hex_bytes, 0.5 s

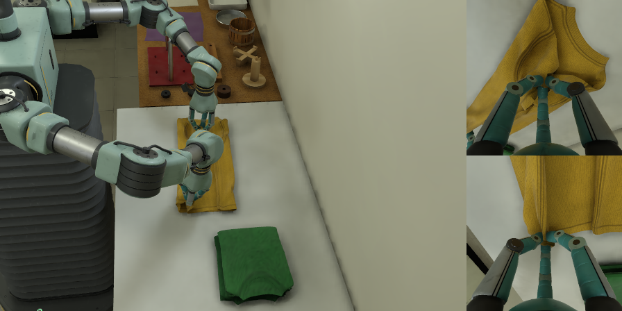R -55 1143 950, -18 98 8, 77 19 -61, 2, tips 0 -7 148, 10 5 146, -6 7 148. L -33 1145 1267, -4 100 -4, 20 5 98, 4, tips 0 9 148, 9 -4 148, -7 -7 147. Base. Camera 1995, 5 71 70, 100 -6 0

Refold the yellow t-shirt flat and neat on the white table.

81C8308007CC84BB5BE82800800800800800800800800800800800800800800800E75800800800800800800800800800800800800
